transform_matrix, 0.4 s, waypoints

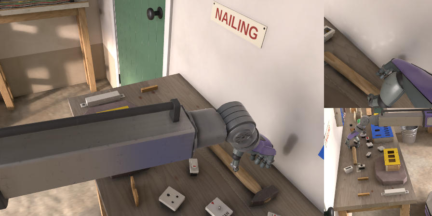R 929 -103 60, 0 0 -100, 100 6 0, 52, tips 15 14 122, 21 81 123, 4 81 123, -13 82 119, -28 82 106. Base. Camera 502 -407 601, 37 69 -62, 89 -45 3
matrix: -0.063 0.998 0.000 0.929 0.998 0.063 -0.003 -0.103 -0.003 -0.001 -1.000 0.060; gripper: 0.052; thumb: 0.015 0.014 0.122; index: 0.021 0.081 0.123; middle: 0.004 0.081 0.123; ring: -0.013 0.082 0.119; little: -0.028 0.082 0.106
base: 0.000 0.000 0.000

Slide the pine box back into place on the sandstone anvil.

matrix: -0.022 1.000 0.000 0.847 1.000 0.022 0.004 -0.033 0.004 0.000 -1.000 0.151; gripper: 0.053; middle: 0.004 0.082 0.123; ring: -0.013 0.082 0.120
